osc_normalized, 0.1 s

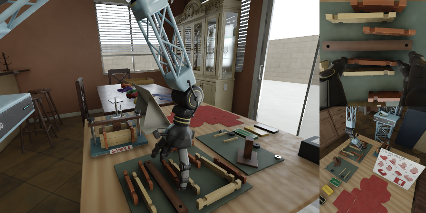R 639 -120 44, -24 -1 -97, 0 100 -1, 135, tips 0 -82 176, 30 104 172, 0 76 178, -30 106 171. Base. Camera 411 -574 439, 37 88 -29, 92 -40 -4

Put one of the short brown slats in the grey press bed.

[-0.022, 0.023, 0.095, -0.001, 0.002, 0.028, -0.58, 0.000, 0.000, 0.000, 0.000, 0.000, 0.000, 0.000, 0.000, 0.000, 0.000, 0.000, 0.000, 0.000, 0.000, 0.000]
